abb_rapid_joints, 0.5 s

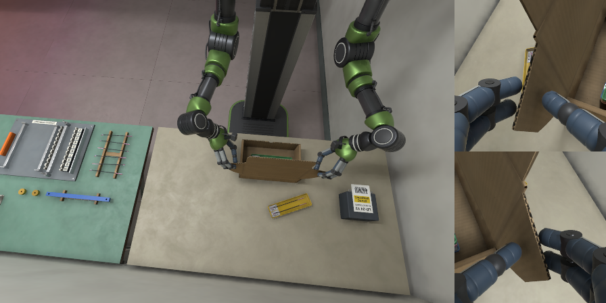R joints 11 5 91 38 -108 -3, 552 -165 206, 55 49 -67, 83 -37 41, 15, tips 0 -17 145, 12 16 147, -12 16 147. L joints 12 5 90 37 -108 -6, 555 167 207, 55 -51 -66, -83 -34 -43, 20, tips 0 19 145, 12 -16 147, -12 -19 146. Torso joints 798. Base. Camera 803 -155 995, -35 -4 -94, -9 100 -1
T_ROB_R: MoveAbsJ [11.3,4.8,91.0,37.7,-107.8,-3.0], vmax, fine, tool0;
T_ROB_R: g_MoveTo 15.4;
T_ROB_R: Set_thumb [0.0,-16.6,145.4];
T_ROB_R: Set_index [11.5,15.9,146.8];
T_ROB_R: Set_middle [-11.5,15.9,146.8];
T_ROB_L: MoveAbsJ [11.7,5.3,90.3,37.3,-107.9,-5.7], vmax, fine, tool0;
T_ROB_L: g_MoveTo 19.8;
T_ROB_L: Set_thumb [0.0,19.3,145.2];
T_ROB_L: Set_index [11.5,-15.8,146.7];
T_ROB_L: Set_middle [-11.5,-19.3,146.2];
Set_torso [797.8];
Set_base [0.0,0.0,0.0];

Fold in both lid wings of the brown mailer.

T_ROB_R: g_MoveTo 0.0;
T_ROB_R: Set_thumb [0.0,-7.2,145.4];
T_ROB_R: Set_index [11.5,5.8,146.8];
T_ROB_R: Set_middle [-11.5,6.1,147.0];
T_ROB_L: g_MoveTo 5.1;
T_ROB_L: Set_thumb [0.0,11.8,145.2];
T_ROB_L: Set_index [11.5,-6.6,146.8];
T_ROB_L: Set_middle [-11.5,-12.0,146.2];
Set_base [0.0,0.1,0.0];
